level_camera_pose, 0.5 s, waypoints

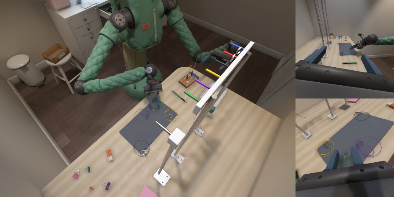R 46 777 473, 14 58 -80, -98 0 -17, 38. L 383 612 647, -77 7 -63, -61 21 76, 110. Camera 1590, 0 83 55, 100 0 0
R511694368514558420402500483038 L596653412423507437439521576110

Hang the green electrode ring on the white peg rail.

R512703365
